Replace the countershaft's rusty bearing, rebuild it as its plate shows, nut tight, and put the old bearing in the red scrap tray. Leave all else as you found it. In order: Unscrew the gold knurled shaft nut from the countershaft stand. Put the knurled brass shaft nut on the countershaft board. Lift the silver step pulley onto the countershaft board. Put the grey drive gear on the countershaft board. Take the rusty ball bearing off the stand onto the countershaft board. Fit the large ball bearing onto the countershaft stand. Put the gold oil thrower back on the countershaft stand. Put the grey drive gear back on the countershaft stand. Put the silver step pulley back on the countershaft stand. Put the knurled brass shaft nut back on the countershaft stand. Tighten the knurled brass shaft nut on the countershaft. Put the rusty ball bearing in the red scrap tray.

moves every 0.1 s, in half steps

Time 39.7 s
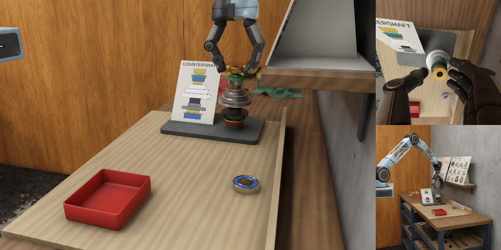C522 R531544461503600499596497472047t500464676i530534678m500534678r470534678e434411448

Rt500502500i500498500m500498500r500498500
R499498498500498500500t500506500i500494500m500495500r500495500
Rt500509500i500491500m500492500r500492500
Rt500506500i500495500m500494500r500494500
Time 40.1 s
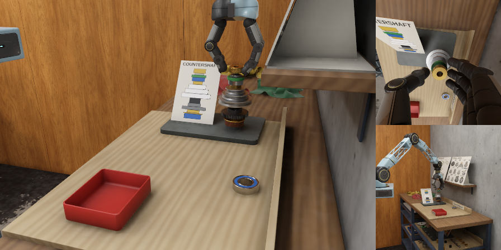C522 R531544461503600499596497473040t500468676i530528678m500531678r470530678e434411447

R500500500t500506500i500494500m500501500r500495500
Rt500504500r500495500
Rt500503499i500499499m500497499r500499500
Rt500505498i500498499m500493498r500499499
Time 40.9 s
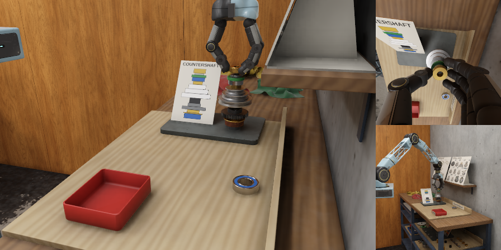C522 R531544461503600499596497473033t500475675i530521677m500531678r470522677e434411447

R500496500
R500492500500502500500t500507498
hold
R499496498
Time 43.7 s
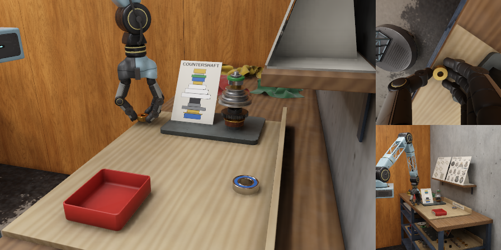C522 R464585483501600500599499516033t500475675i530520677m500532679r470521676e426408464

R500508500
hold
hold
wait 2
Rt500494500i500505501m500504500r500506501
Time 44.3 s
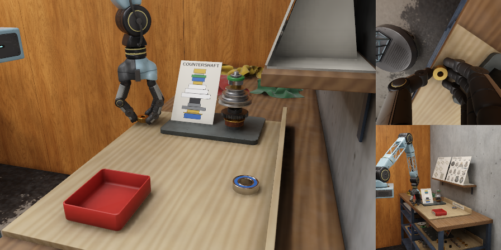C522 R464586483501600501599499516033t500475675i530520677m500532679r470521676e426409464

Rt500495500
Rt500495499i500505501m500504500r500506501
Rt500494500i500505501m500503500r500505501
Rt500492501i500505501r500505501
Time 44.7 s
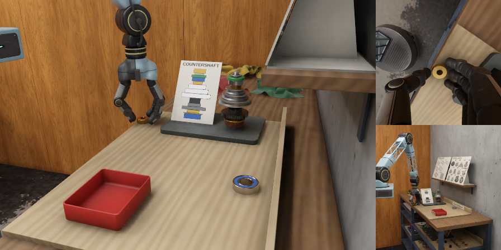C522 R464586483501600501599499516043t500470675i530525678m500536679r470528678e426409464

Rt500492501i500504500r500505500
Ri500504500r500505500
Ri500504500r500505500
Ri500505500r500504500
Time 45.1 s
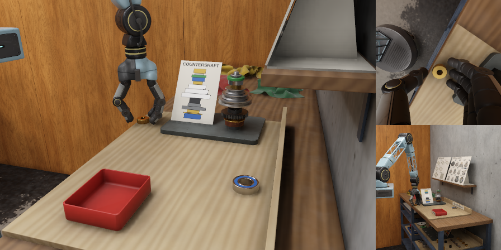C522 R464586483501600501599499516051t500463676i530530678m500537679r470534678e426409464

Ri500505500r500503500
Ri500505500
hold
R499498498t500498500i500503500m500501499r500502500
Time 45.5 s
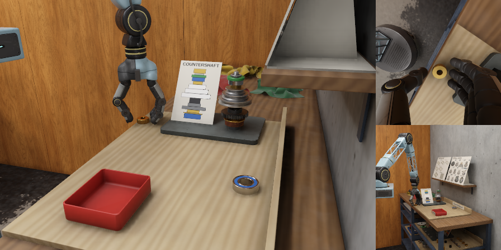C522 R464586483501600501599499516051t500462676i530536678m500537679r470536678e426409464

R499484498t500495500i500505500m500504499r500505500
R502464499t500491500i500508500m500508500r500508500
R507434496499496498500t500489500i500510500m500510500r500510500
R516410492500492500500t500488500i500511500m500511500r500511500
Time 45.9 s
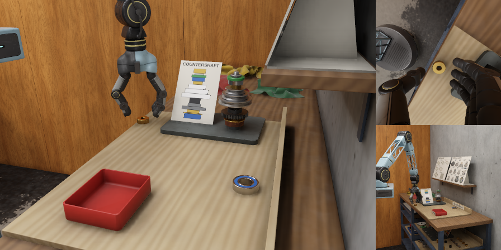C522 R465578482502600500599498517065t500455676i530544678m500544678r470544678e421403462

R533404486500488500500t500489500i500510500m500510500r500510500
R549408478500484500500t500493500
R564416474500480500500
R573426472500480500500
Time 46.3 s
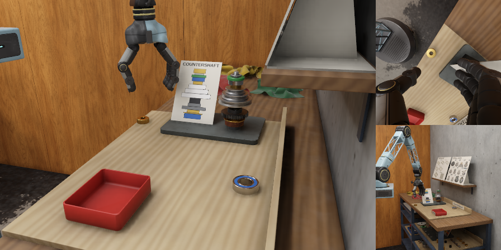C522 R475558478502600501596498528084t500445676i530553678m500553678r470553678e414393451

R580436468500480500500
R586442469500480500500
R590448468500482500500
R593456468500482500500
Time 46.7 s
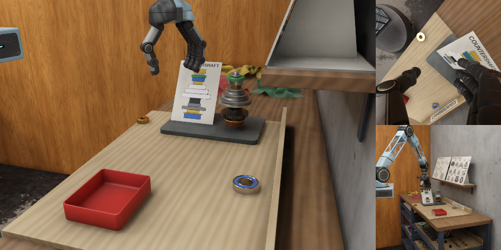C522 R493545472502600501591498542085t500445676i530553678m500553678r470553678e416393442

R598466469500482500500
R601474469500482500500
R601488469500484497500
R598508469500484497500
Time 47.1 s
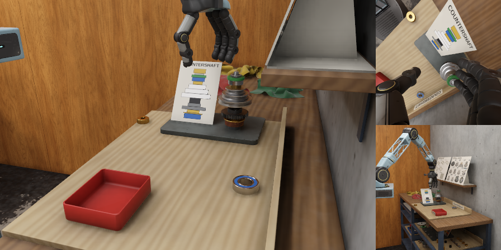C522 R512539465501600501585498553085t500445676i530553678m500553678r470553678e425401436

R588538475502484499500
R573566482502486499500
R545580489500492497500
R520580496499496498500
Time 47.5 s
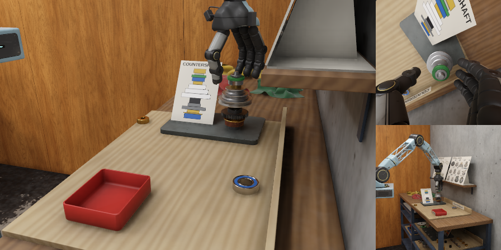C522 R531551460501600502578498562085t500445676i530553678m500553678r470553678e439415433

R504560499
R500538500500500497500
R500518500
R497510500
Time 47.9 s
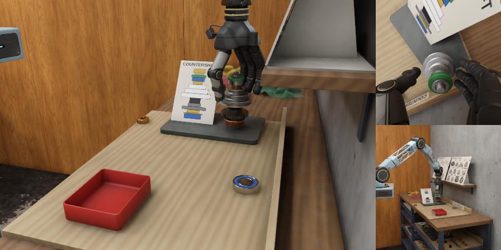C522 R532560460501600502578498563085t500445676i530553678m500553678r470553678e443420434

hold
hold
hold
hold
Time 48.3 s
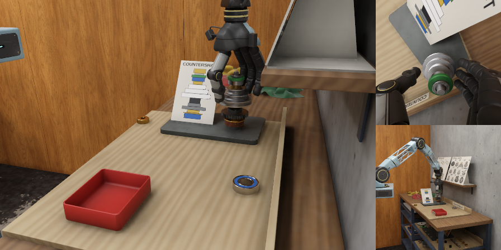C522 R532561460502600502578497563085t500445676i530553678m500553678r470553678e443420434

Rt500502500i500498500m500498500r500498500
Rt500506500i500495500m500495500r500495500
Rt500509500i500491500m500491500r500491500
Rt500511500i500490500m500490500r500489500
Rt500501500i500499500m500499500r500499500
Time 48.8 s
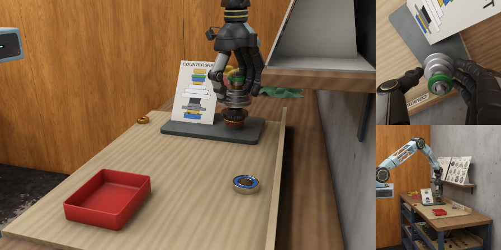C522 R532561460502600502578497563070t500454676i530544678m500547678r470544678e443420434

Rt500504500i500500499m500498500r500500499
Rt500512498i500496499m500494499r500497499
Rt500522496i500490499m500488499r500490499
Rm500487498
Rt500523495i500488499m500480498r500488499
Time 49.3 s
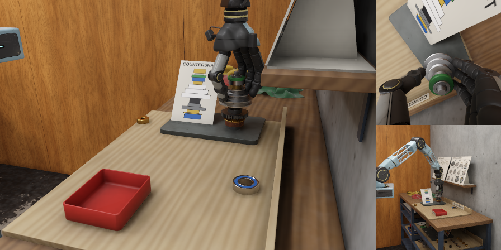C522 R531561460502600502578497563066t500459675i530538677m500548678r470538677e443420434

Rt500523495i500490499m500477497r500489499
hold
Rt500522495i500493499m500478497r500492499
Rt500520495i500495499m500480497r500494499
Rt500518496i500496499m500481497r500495499
Rt500517496r500496499
Rt500516497i500497500m500482498
R500496500
R500490500
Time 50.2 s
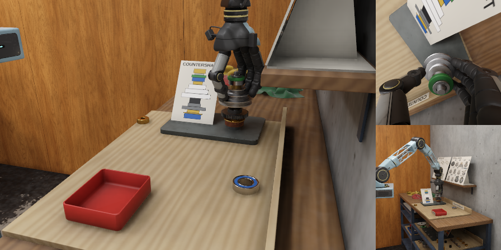C522 R532561460502600502578497563066t500458676i530536678m500547679r470536677e443420434

R500478500
R500460500
R500434500
R500410500
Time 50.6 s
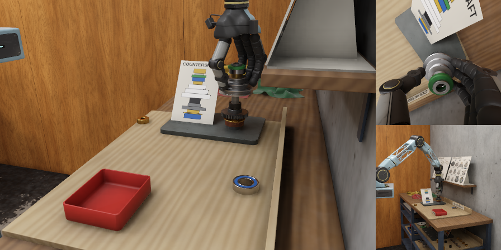C522 R532551460502600502578497563066t500458676i530536678m500547679r470536677e440416433

R500396500
R496394498
R483408485
R466430474t500516497i500497499m500483498r500496500
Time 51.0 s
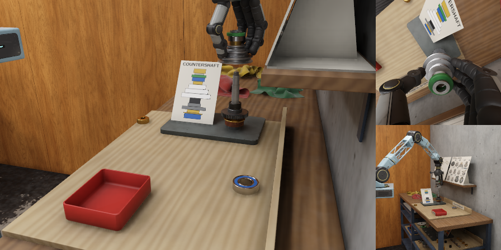C522 R529531458502600502578497563066t500458676i530536678m500547679r470536677e431406431

R445468457
R429502444r500496499
R424526441t500515497
R424536441
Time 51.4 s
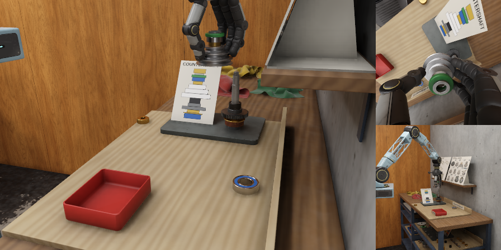C522 R514533447502600502578497563066t500458676i530536678m500547679r470537678e421397426

R423542444
R425544445
R425544445
R426546447
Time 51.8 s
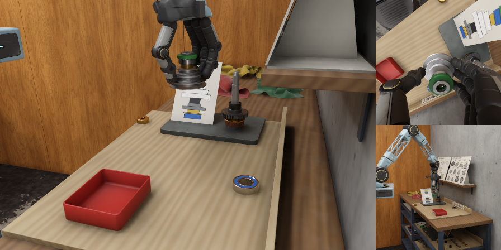C522 R497543435502600502578497563066t500458676i530536678m500547679r470537677e416393421

R429548447
R427550449
R427552449
R428552450
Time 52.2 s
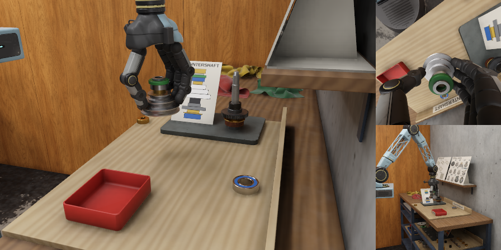C522 R482555424502600502578497563066t500458676i530536678m500547679r470537677e413392415

R430554452
R431558450
R434564453
R440566458
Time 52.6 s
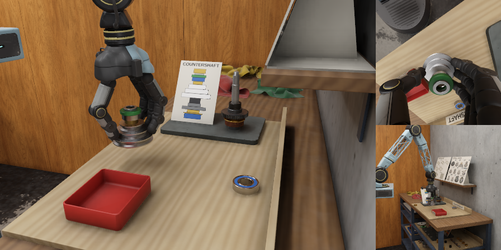C522 R467569414502600503578497563066t500458676i530536678m500547679r470537677e416395409

R455566470
R471562480
R485546491
R495526497
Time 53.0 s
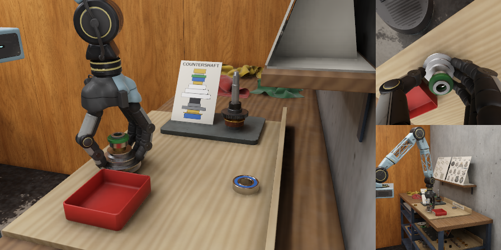C522 R461582410502600503578497563066t500458676i530536678m500547679r470537677e424402406

R500510500
R500504500
R500500500
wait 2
Rt500480500i500513501m500510500r500513501
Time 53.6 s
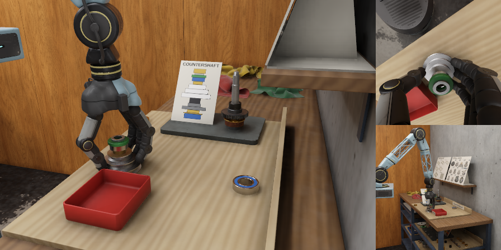C522 R461583410502600502578497563066t500458676i530536678m500547679r470537677e426403406

Rt500475500i500514501m500514500r500514501
Rt500475500i500514501m500515500r500514501
R500502500t500489499i500512499m500505499r500512499
Rt500503499i500507499m500497499r500507499
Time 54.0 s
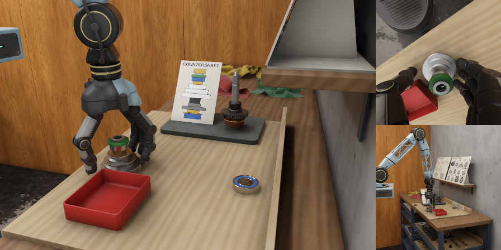C522 R461583410502600502578497563103t500435676i530552679m500561679r470552678e426403406

Rt500507500i500503500m500494500r500503500
Rt500507500m500496500
Ri500499500r500499500
hold
hold
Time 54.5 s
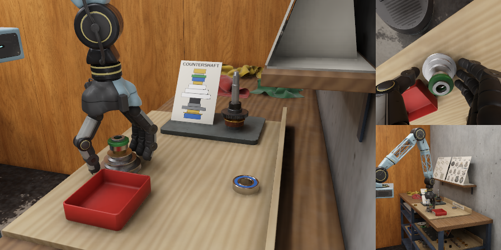C522 R461583410502600502578497563089t500442676i530555678m500555678r470555678e426404407

hold
R500484500t500502500i500499500m500499500r500499500
R501464502r500498500
R501436514499498498500t500507500i500496500m500497500r500496500
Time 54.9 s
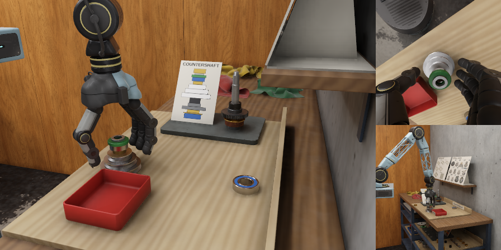C522 R462578411502600502578497563087t500444676i530554678m500555678r470554678e423401407

R504416530500496500500t500501500i500499500m500499500r500499500
R510410551500494500500
R519418564500492500500
R526428577500490503500i500501500r500501500e460466546
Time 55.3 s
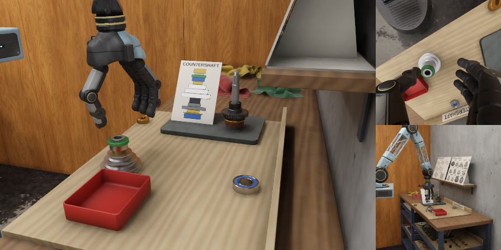C522 R465559422503600502574497567085t500445676i530553678m500554678r470553678e409389413

R533436582501488502500e473476543
R541444582500488500500e485486535
R549452582500488500500e496496529
R559460581501488502500e509506526
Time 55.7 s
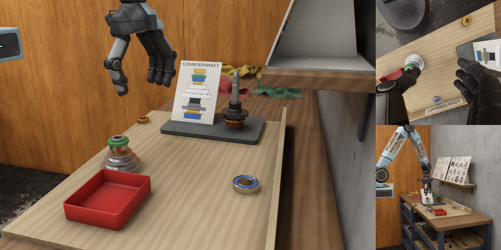C522 R474547440502600501568498573085t500445676i530553678m500554678r470553678e405386422

R566466578503488500500e522512524
R577474572502488499500
R584482565502488499500
R591494555502488499500
